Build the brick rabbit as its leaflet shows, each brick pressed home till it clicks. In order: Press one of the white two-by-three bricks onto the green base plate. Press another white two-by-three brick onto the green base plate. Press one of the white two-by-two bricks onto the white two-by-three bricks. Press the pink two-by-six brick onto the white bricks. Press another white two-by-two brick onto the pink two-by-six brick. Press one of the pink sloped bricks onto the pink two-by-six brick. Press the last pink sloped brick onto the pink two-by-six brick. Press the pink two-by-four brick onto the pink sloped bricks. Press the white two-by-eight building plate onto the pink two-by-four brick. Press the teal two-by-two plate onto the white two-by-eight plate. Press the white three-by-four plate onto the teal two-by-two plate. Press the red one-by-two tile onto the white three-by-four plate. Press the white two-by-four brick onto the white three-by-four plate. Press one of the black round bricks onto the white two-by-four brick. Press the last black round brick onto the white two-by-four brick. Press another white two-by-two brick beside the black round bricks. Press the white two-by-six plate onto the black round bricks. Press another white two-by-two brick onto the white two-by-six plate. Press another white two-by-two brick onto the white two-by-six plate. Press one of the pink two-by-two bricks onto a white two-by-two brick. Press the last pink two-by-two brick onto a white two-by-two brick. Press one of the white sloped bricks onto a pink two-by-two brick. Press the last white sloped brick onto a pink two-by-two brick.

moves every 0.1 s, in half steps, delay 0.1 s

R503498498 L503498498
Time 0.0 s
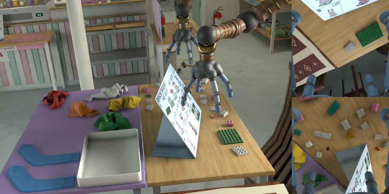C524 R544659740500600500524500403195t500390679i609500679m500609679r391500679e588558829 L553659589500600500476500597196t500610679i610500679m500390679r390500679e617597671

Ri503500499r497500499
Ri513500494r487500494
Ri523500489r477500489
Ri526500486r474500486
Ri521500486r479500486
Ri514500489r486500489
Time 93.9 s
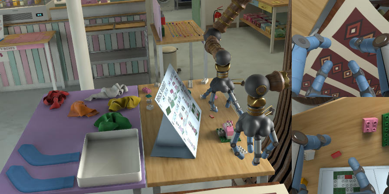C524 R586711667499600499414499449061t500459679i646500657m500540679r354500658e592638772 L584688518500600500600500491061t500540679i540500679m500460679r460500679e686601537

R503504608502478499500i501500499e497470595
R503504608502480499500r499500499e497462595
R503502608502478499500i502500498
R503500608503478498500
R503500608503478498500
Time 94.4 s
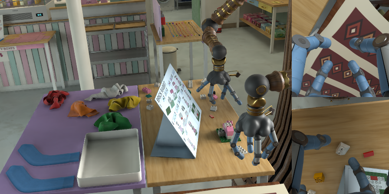C524 R587712699499600499428499430061t500459679i644500659m500540679r354500657e593629800 L584688518500600500600500491061t500540679i540500679m500460679r460500679e686601537

R502498606502478499500
R501498604502480499500
R502498599502480499500
R504502583502484499500e508444559
R504506564501488497500
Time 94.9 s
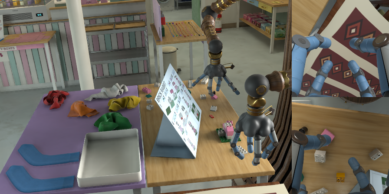C524 R587712726499600500444499417061t500459679i644500659m500540679r354500657e597613824 L584688518500600500600500491061t500540679i540500679m500460679r460500679e686601537

R502510539501492497500
R500512519500496500500
R501508509
hold
hold
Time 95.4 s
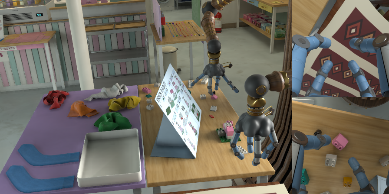C524 R587714734500600499448500414061t500459679i644500659m500540679r354500657e599607831 L584689518500600500600500491061t500540679i540500679m500460679r460500679e686601537

R501500502
R501502502t500503500i502500498m500497500
R504512502t500505500m500495500
R505526504500502500500t500505500m500495500
R505532504t500505500m500495500
R504532502t500505500m500495500
R503526501t500505500m500495500
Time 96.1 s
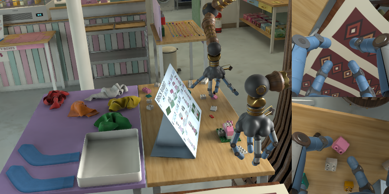C524 R588719734500600500447500415050t500465679i643500660m500535679r354500657e600610830 L584689518500600500600500491061t500540679i540500679m500460679r460500679e686601537

R501516502t500505500m500494500
Rt500505500m500494500
Rt500505500m500494500
R503500501t500505500m500494500
Rt500505500m500494500
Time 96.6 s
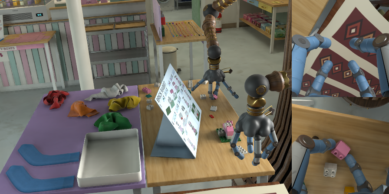C524 R588723734500600500447500415034t500473679i643500660m500527679r354500657e600612829 L584689518500600500600500491061t500540679i540500679m500460679r460500679e686601537

Rt500505500m500494500
Rt500503498i502500498m500495497r501500501
R503492501t500507496i499500500m500488493r506500505
R504476495501496502500t500511493i495500504m500482489r507500506
R508464483501488502500t500512493i493500505r508500506
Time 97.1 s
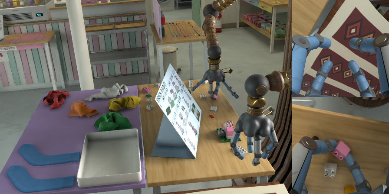C524 R588723734500600500447500415027t500476679i642500661m500523679r355500659e600611829 L584689518500600500600500491061t500540679i540500679m500460679r460500679e686601537

R513462468500476500500t500513494i494500504m500483491r508500506
R517466456500468500500t500512494i496500503r508500506
R518474450500464500500r508500505
R517480446500462500500i501500499r508500505
R517482446500462500500r508500505
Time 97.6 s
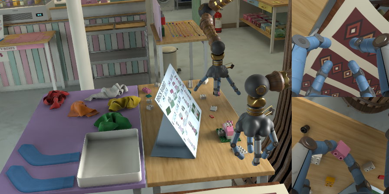C524 R591714724499600500469500405026t500477679i629500671m500522678r368500668e590608822 L584689518500600500600500491061t500540679i540500679m500460679r460500679e686601537

R515484447500464500500r508500505
R512486445499464498500r509500505
R511486443499462498500r508500504
R509486444500462500500
R504486445500464500500r504500502e456486429
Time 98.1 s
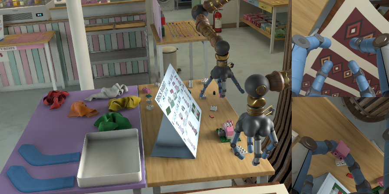C524 R594710710500600500501500400026t500477679i624500674m500522678r379500675e577607805 L584688518500600500600500491061t500540679i540500679m500460679r460500679e686601537

R504486445498464501500e457482427
R503486443498462501500e463484429
R501488442500462500500e467484428
R496488443499464498500
R496490443497464499500
